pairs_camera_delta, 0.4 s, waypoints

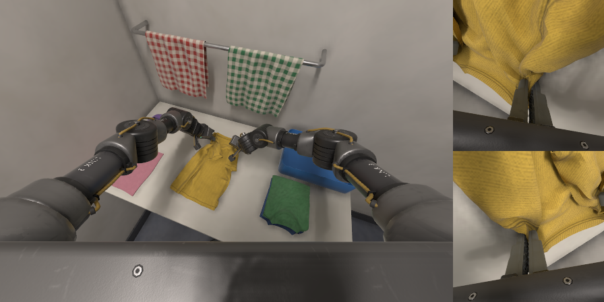R 56 -24 896, -17 4 98, -87 -48 -13, 4. L -77 -67 924, 47 24 85, -87 -7 50, 4. Base. Head 0 56. Camera 758, 0 -56 -83

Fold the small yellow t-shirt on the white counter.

R: position x=-5 y=+4 z=-18 rotation rx=-0.2 ry=-0.9 rz=-4.2 grip=-1 | L: position x=-6 y=+5 z=-17 rotation rx=+0.3 ry=+0.9 rz=+3.8 grip=-2 | base forward=+0 left=+0 turn_left=+0.0
